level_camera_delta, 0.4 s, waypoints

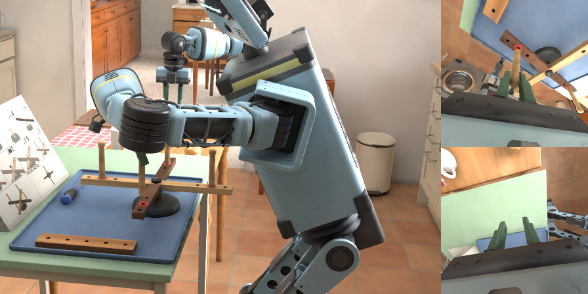R -144 543 2093, -1 100 0, 99 1 -11, 35. L -181 545 1521, 32 94 11, -32 0 95, 19. Base. Camera 759, 1 32 95, 100 -4 0

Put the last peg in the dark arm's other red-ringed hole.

R500501500499500500500 L504500504500499500481 B500500500
